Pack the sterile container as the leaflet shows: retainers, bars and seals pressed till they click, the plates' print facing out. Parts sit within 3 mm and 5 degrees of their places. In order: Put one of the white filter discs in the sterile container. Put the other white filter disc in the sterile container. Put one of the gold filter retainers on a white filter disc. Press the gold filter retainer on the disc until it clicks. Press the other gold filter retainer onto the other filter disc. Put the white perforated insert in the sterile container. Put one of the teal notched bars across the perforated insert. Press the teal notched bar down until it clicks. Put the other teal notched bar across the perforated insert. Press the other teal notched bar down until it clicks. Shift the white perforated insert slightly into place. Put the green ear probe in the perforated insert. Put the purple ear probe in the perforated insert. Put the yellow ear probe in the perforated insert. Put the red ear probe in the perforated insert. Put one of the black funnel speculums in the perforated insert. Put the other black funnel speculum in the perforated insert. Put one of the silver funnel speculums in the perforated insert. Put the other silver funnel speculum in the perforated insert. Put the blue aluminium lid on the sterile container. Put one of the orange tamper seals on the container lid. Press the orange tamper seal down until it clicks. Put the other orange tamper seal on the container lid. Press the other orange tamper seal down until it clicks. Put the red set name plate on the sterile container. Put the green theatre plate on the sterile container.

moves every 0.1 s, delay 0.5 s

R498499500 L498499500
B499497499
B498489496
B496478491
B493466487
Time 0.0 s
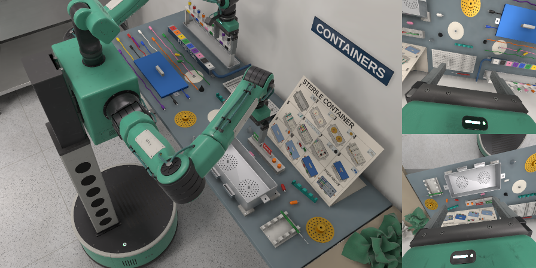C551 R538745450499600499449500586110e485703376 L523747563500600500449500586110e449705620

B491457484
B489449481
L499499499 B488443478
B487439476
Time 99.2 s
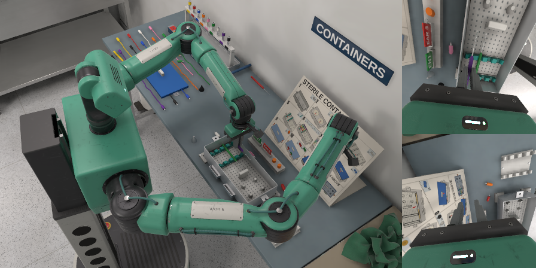C551 R606779435500600500415500448027e549733363 L535802477500600500415500448008e485729554

L499509500
L499505500
hold
hold
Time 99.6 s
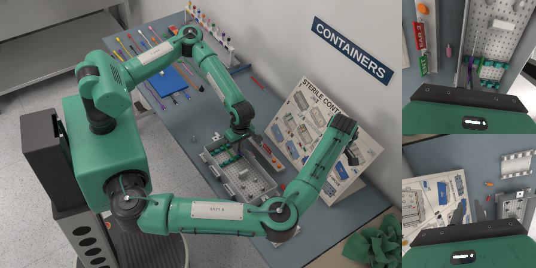C551 R607779435500600500415500448027e549733363 L535810476500600500415499448008e486733553

hold
L499499500500500500510
L499499500500500500507
hold
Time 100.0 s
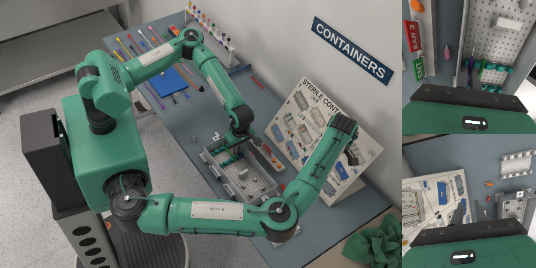C551 R606779435500600500415500448027e549733363 L535813476500600500415500448008e487735553

hold
L498496500
L498490500
L496479503
L492467506
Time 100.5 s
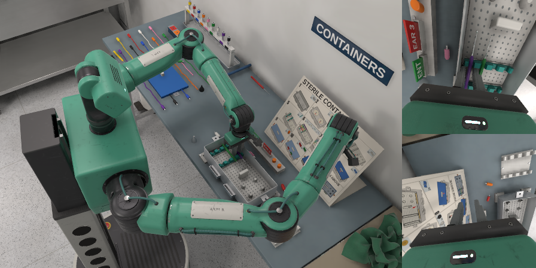C551 R606779435500600500415500448027e549733363 L535813476500600500415499448018e487735553

L482468514500500499507
L468483526
L459495534500499500500e465494534
L456500536
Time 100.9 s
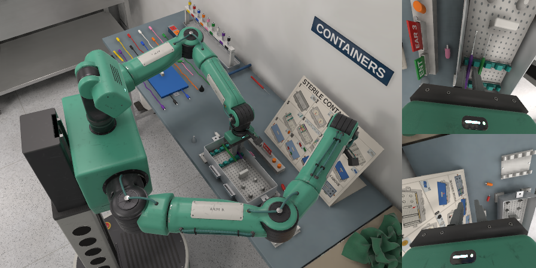C551 R607779435500600500415500448027e549733363 L535811476500600500415499448015e486734553

L456500536
L456500536501499501500
R499499500 L457500535
L457500535e449502528
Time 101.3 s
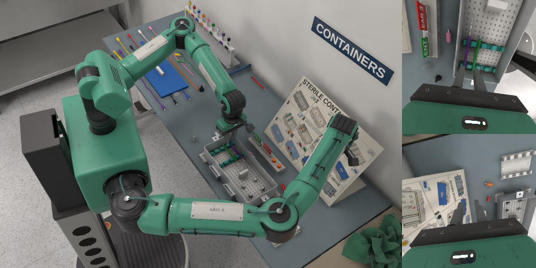C551 R606779435500600500415500448027e549733363 L525801484501600500415500448022e479729561

L456500536500499500500e444504525
L456499536e440507522
L457500535500499501500e438510519
L458499536e436510513
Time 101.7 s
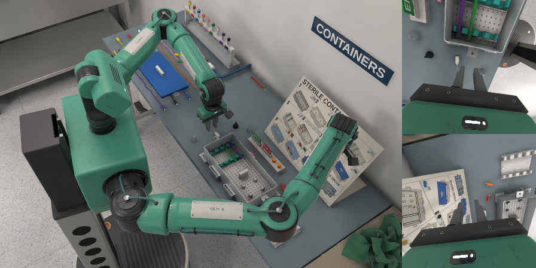C551 R606779435500600500415500448027e549733363 L507801500500600500416500446022e461728576

L459499537
L459499537500499500500
L459500537
L460500538
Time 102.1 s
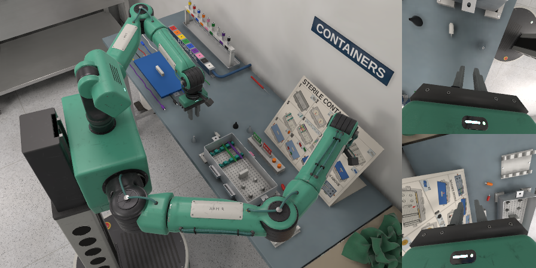C551 R606779435500600500415500448027e549733363 L489801516501600500416500446022e436730587

L461499539501499501500
L461499539
L462499539e437522475
L463499540500499500500
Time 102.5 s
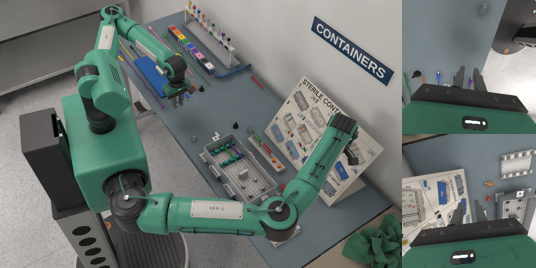C551 R606779435500600500415500448027e549733363 L474801530500600499417500445022e405736592

L464499541
L464499542501499500500
L465499542e465514472
L466499543501499501500e473512476
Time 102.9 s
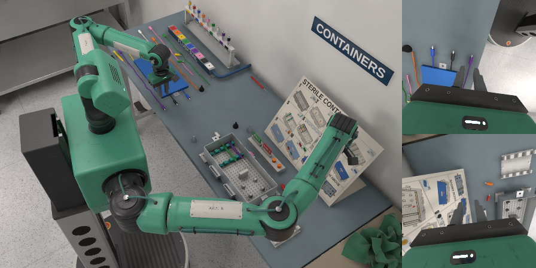C551 R606779436500600500415500448027e549733363 L455801549500600500417500444022e372744586

L467499543e477509479
L468499544500499500500e482505482
L468499544e486505485
L468499544501499500500e492502490
